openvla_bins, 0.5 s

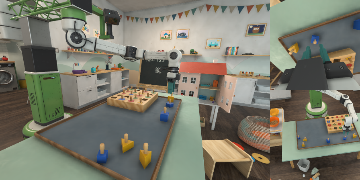R 238 7 798, -3 97 24, -54 19 -82, 32. Base. Camera 1050, 3 -97 -24

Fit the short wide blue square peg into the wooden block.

127 151 134 128 128 128 88 128 128 128
